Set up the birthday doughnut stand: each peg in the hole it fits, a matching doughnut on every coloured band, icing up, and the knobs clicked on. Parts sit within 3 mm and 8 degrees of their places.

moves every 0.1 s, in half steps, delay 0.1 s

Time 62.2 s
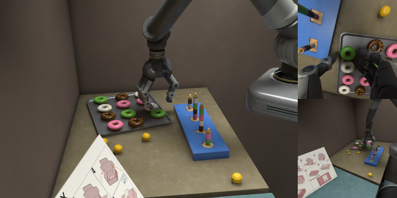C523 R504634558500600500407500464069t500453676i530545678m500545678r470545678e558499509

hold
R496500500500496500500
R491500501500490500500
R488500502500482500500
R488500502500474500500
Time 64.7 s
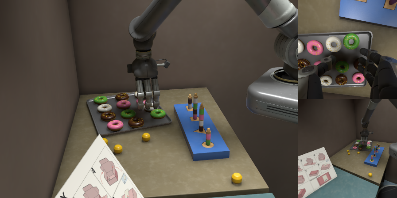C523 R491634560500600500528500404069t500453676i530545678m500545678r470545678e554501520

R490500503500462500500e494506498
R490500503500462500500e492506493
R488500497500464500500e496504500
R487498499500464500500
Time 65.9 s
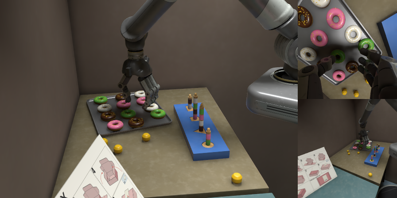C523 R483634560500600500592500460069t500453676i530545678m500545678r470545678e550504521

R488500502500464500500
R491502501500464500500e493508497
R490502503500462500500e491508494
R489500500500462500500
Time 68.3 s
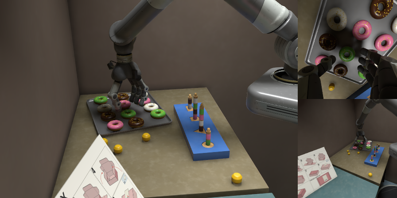C523 R473638561500600500574500567069t500453676i530545678m500545678r470545678e543511522

R500500500
hold
hold
R501508498500498500500
R501518498
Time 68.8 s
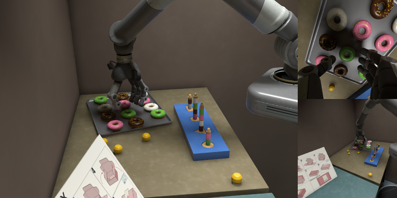C523 R473638561500600500574500567069t500453676i530545678m500545678r470545678e543512521

R501530498502500501500
R501538498
R501532498
R502522501
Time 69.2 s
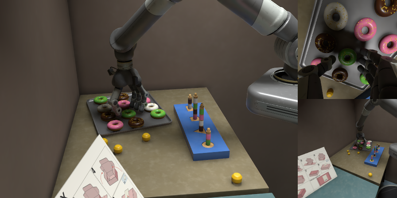C523 R473645560500600501574499567069t500453676i530545678m500545678r470545678e541515521

R502512501
R500506500
R500502500
hold
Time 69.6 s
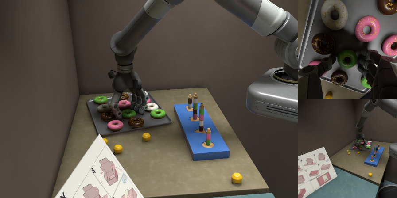C523 R473647560500600501574499567069t500453676i530545678m500545678r470545678e540516521

Rt500504500i500496500m500496500r500496500
Rt500505500i500495500m500495500r500495500
Ri500495500m500495500r500495500
Rt500505500i500495500m500495500r500495500
Rt500505500i500495500m500496500r500495500
Rt500501500i500499500m500499500r500499500
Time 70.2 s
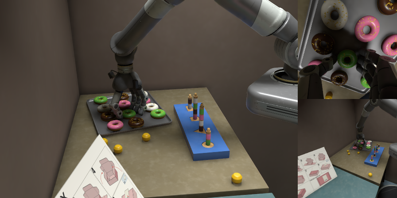C523 R473647560500600501574499567059t500457676i530540678m500540678r470540678e540516521

Rt500503500i500499500m500498500
Rr500501500
Rt500504500i500498500m500496500r500498500
hold
Rm500496499
Rt500503499i500498499m500495499
Rr500498499
Rr500499500
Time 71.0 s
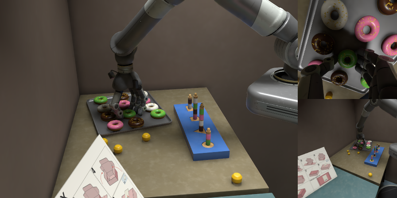C523 R473647560500600501574499567055t500460676i530535678m500539678r470536678e540516521

R500498500
R500496500
hold
hold
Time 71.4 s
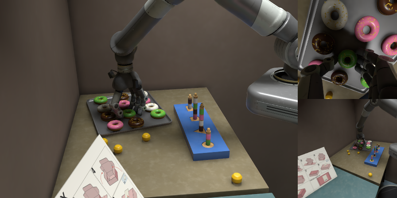C523 R473647560500600501574499567055t500460675i530535677m500538678r470536678e540516521

hold
R500496500
R500482500e499482502
R500466500e499464502
R500454500e502454501
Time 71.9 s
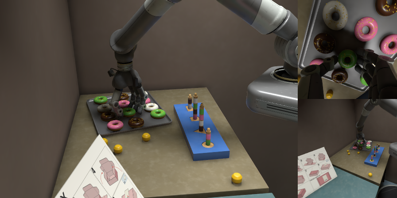C523 R473643560500600501574499567054t500461675i530535677m500538678r470536678e540512521

R502448501e504454500
R502452501e503456499
R500458500e500460500
R500462500e499462502
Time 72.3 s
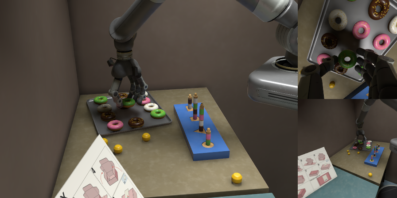C523 R473632560500600501574499567054t500461675i530535677m500538678r470536678e541502521

R500468500e497466501
R500484500e493478502
Re496492500
hold
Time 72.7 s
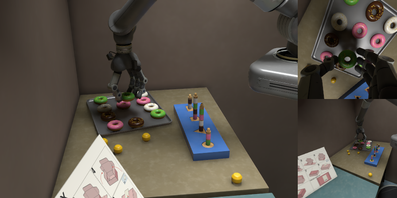C523 R473628560500600501574499567054t500461675i530535677m500538678r470536678e540497521

hold
hold
R500488500
R503476499
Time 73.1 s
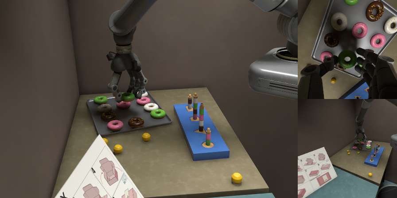C523 R473627560500600501574499567054t500461675i530535677m500538678r470536678e540497521

R513468490
R527466476
R545470456
R561474442
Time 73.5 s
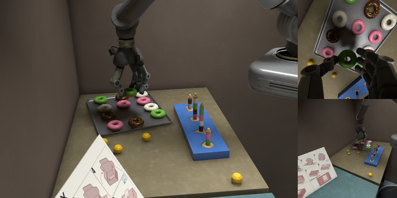C523 R479621555500600501574500567054t500461675i530535677m500538678r470536678e547489517

R569478435
R572482432498502499500
R573484430
R574486432
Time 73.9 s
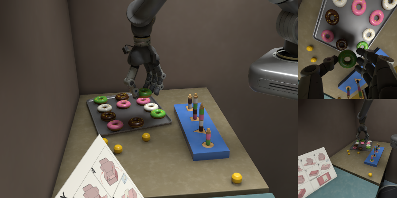C523 R494617540499600500575501567054t500461675i530535677m500538678r470536678e559478510

R574486432
R575486430499502497500
R573488430
R575488430
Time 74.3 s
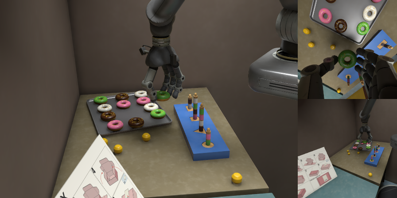C523 R511614524499600500575500566054t500461675i530535677m500538678r470536678e573470505

R575488430
R573488430501502498500
R572492432
R572498432
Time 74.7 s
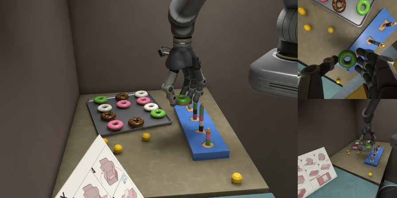C523 R527611508500600501576500565054t500461675i530535677m500538678r470536678e588464504

R574510432
R568522436
R551538451e499506470
R533548470498502499500e480516453
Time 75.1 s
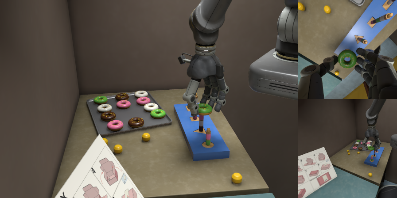C523 R540615496500600501576500565054t500461675i530535677m500538678r470536678e594463503

R516542487e474518457
R503528497498500499500e478514474
R499514502
hold
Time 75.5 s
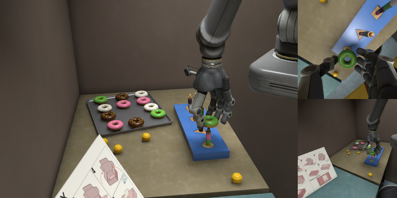C523 R543623493500600500576500564054t500461675i530535677m500538678r470536678e588467494

R500498500
hold
hold
hold
R501508498
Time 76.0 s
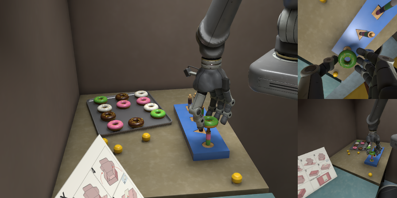C523 R543623493500600500576500565054t500461675i530535677m500538678r470536678e589467494

R501520496
R501534498
R500544500
R500552500
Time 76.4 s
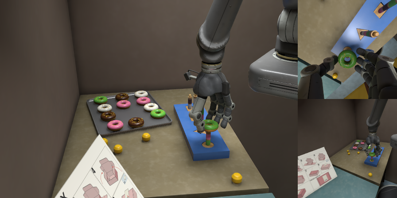C523 R543629492500600500576500565054t500461675i530535677m500538678r470536678e581470491

R500556500500500500500
R500544500
R500528500
R502514501
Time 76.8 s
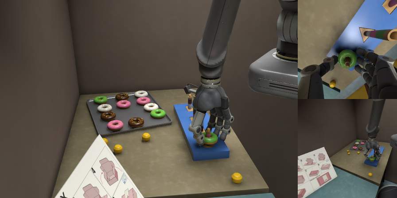C523 R543640492501600500576499565054t500461675i530535677m500538678r470536678e570476490

R500506500t500502500
R500502500t500501500m500499500
Rt500499500i500501500m500501500r500501500
Rt500498500i500503500m500502500r500503500
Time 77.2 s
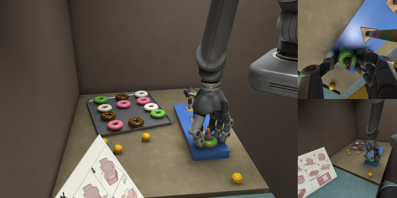C523 R543641492500600500576500565054t500460675i530535677m500538678r470536678e569477490

Rt500496500i500504500m500504500r500504500
Rt500495500i500505500m500505500r500505500
Rt500493500i500508500m500506500r500508500
hold
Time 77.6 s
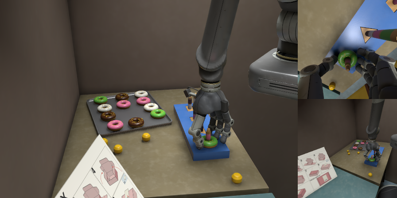C523 R543641492500600500576500565062t500457675i530539677m500542678r470540678e569477490

Ri500506501
hold
hold
hold
R499488502
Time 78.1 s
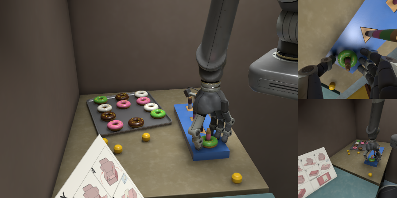C523 R543641492500600500576500565069t500453675i530546678m500545678r470545678e569477490

R499472502
R500446500
R497422501
R491406507
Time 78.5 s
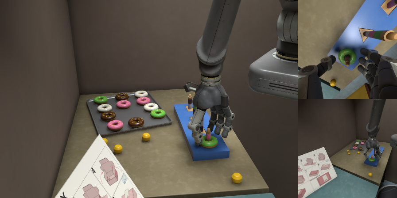C523 R543635492500600500576500565070t500452675i530546678m500545678r470546678e577473490

R478404517i500499500
R456424536
R435450552
R420480561
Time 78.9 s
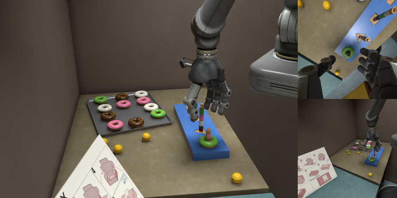C523 R536614498500600500576500565070t500452675i530545678m500545678r470546678e592464499

R417504564
R416522566
R416532566
R419538565
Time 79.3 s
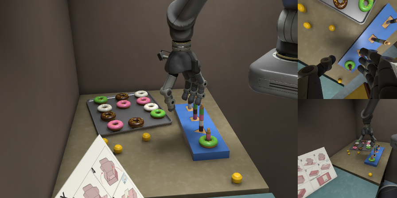C523 R518616512501600500576499565070t500452675i530545678m500545678r470546678e575471497

R419538563
R421538564
R421540564
R419542563501502503500
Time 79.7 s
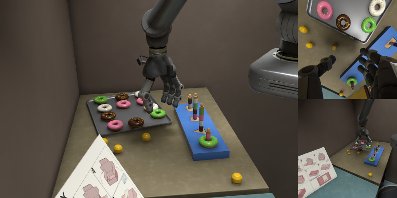C523 R500624527501600500576499565070t500452675i530545678m500545678r470546678e556482501

R422542562
R432540553
R447538542
R469532524
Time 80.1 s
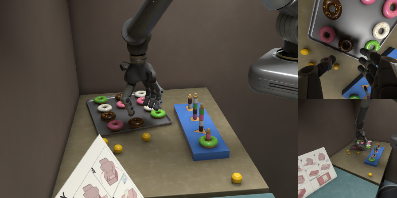C523 R484634540501600500577499564070t500452675i530545678m500545678r470546678e543495506

R490524509
R498512499
hold
hold
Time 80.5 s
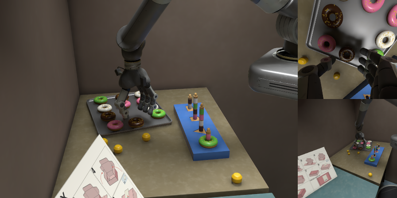C523 R482638542501600500577499564070t500452675i530545678m500545678r470546678e540498507

hold
R502506501
R503516499
R503530499498498499500
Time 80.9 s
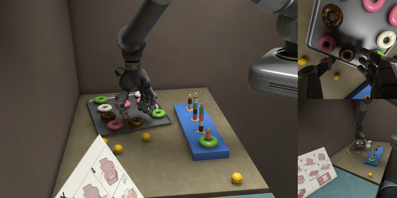C523 R482639542500600501577499564070t500452675i530545678m500545678r470546678e540498507

R502538501
R500532500
R501520498
R502510501
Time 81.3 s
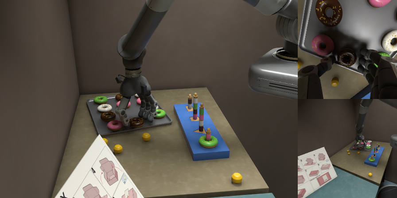C523 R482647541501600500576500565070t500452675i530545678m500545678r470546678e537502509

R501506503
hold
hold
R500500500t500504500i500496500m500496500r500496500
Rt500505500i500495500m500495500r500495500
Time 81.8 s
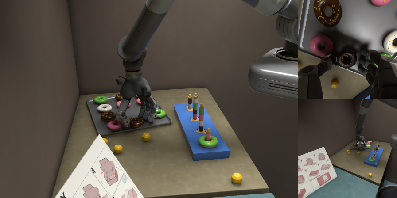C523 R482647542501600500576500565070t500452675i530545678m500545678r470546678e537503509

Ri500495500m500495500r500495500
Rt500505500i500495500m500495500r500495500
Rt500505500i500495500m500495500r500495500
Rt500500501i500499500m500499500r500499500
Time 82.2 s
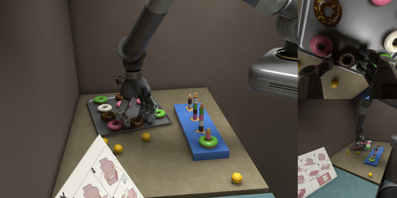C523 R482647542501600500576500565060t500457676i530539678m500541678r470540678e536503509

Rt500502500i500499500m500498500
Rr500501500
Rt500504499i500498499m500497499r500499499
hold
Rr500498500
Rm500496500
hold
R500498500t500503500
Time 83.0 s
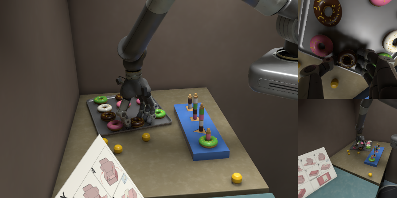C523 R482647542501600500576500565058t500458675i530536678m500540678r470537678e536503509

R500488500
R504476500
R518462492
R536452486
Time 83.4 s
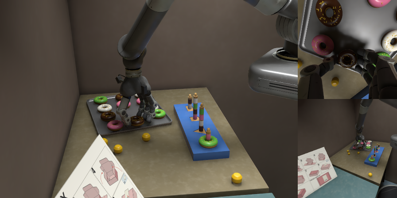C523 R483644542501600500576500565058t500459676i530536677m500540679r470537678e539499508

R557444475
R574442469
R582444466
R586446463501500498500
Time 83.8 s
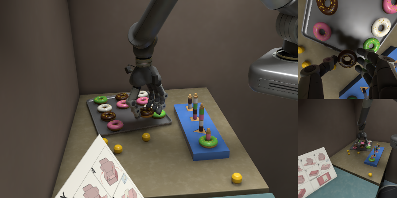C523 R496632536500600500576500565057t500459676i530536677m500540679r470537678e553484504

R587448463
R587448463501500498500
R587450463
R590452462501500498500
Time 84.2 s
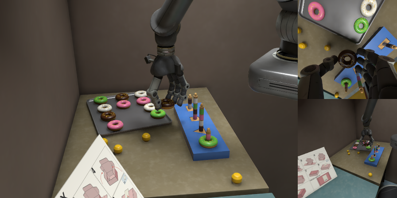C523 R515620527499600500576500565057t500459676i530536677m500540679r470537678e573471502

R590454462
R587458463
R574472469501502498500t500503500i500499500m500496499r500499500
R557486475
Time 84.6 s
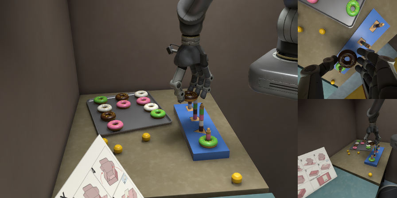C523 R533611520499600501576500565057t500459676i530536677m500539679r470537678e591463505

R532504485
R512516496i500499500
R502514501m500496499r500499500
hold
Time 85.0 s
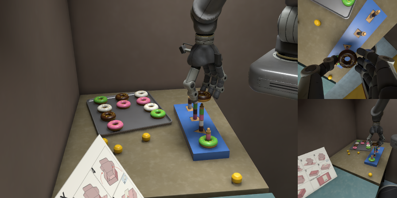C523 R541612516500600501577499564056t500460676i530535677m500539678r470536678e597462508

hold
hold
R499510497500498500500
R499522497498498499500
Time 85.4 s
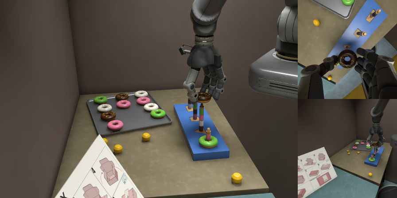C523 R541612516500600501577499564056t500460676i530535677m500539678r470536678e596462508

R499538497
R498552499
R500566500
R500574500
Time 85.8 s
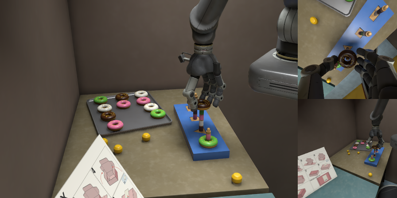C523 R540620516501600500576499565056t500460676i530535677m500539678r470536678e587465502

R501576503500500500500
R501568503
R500548500
R501528498
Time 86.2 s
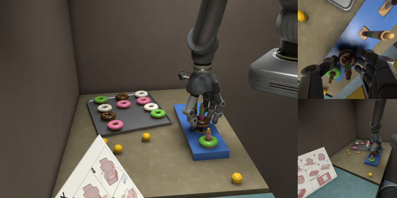C523 R541638516501600501576499565056t500460676i530535677m500539678r470536678e566475502

R503516499
R500508500m500497500
Rt500501500m500499500
R500500500t500499500i500501500m500501500r500501500
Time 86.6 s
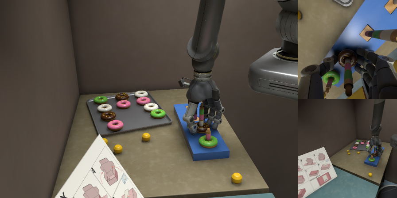C523 R540641516501600500576499565056t500460676i530535677m500539678r470536678e563477504

Rt500497500i500503500m500502500r500503500
Rt500496500i500504500m500503500r500504500
Rt500495500i500505500m500504500r500505500
Rt500494500i500508500m500506500r500508500
Rm500504500
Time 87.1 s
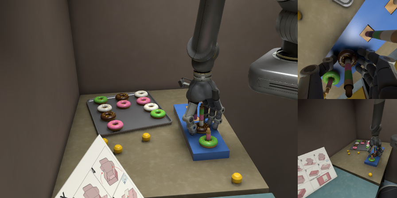C523 R540641516501600500576499565063t500456676i530539677m500543678r470540678e563477504

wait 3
Ri500501501
hold
hold
R500488500
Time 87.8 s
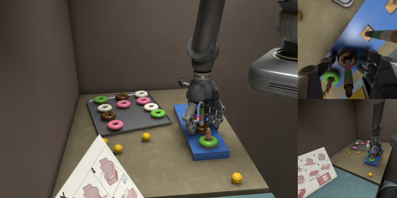C523 R540641516501600500576499565070t500452676i530546678m500546678r470545678e563477504

R500470500
R497444501
R492424503
R479410505
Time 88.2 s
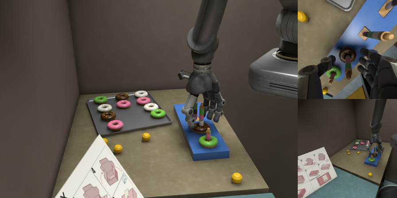C523 R540630516500600500576500565070t500452676i530546678m500546678r470545678e576470501

R462406509
R437422518
R415444525
R399476527
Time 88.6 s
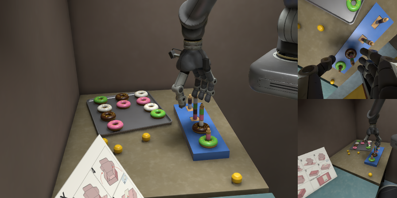C523 R527613520501600500576500565070t500452676i530546678m500546678r470545678e585466502

R393500527
R395520527
R397530528
R397534526
